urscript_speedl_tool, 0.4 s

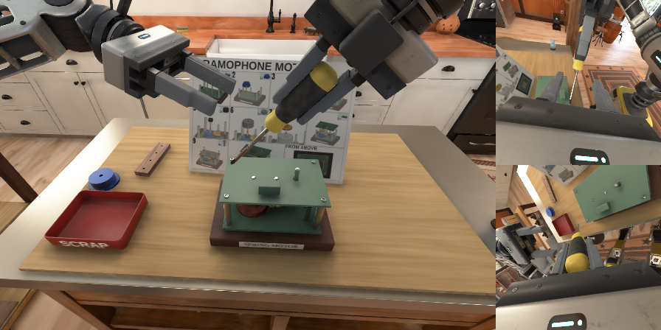R 57 126 258, -56 81 19, 77 59 -25, 29. L -41 127 289, 89 36 -29, -31 0 -95, 55. Base. Head 18 41. Camera 456, 0 66 75, 100 0 0

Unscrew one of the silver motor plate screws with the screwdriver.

speedl(in_tool([0.000, 0.000, 0.000, 0.00, 0.00, 0.00]), a=5) # right
rq_move(211) # right
speedl(in_tool([0.000, -0.001, 0.001, 0.00, 0.00, 0.00]), a=5) # left
rq_move(127) # left
set_base([0.000, 0.000, 0.433])
set_head([0.00, 0.00])
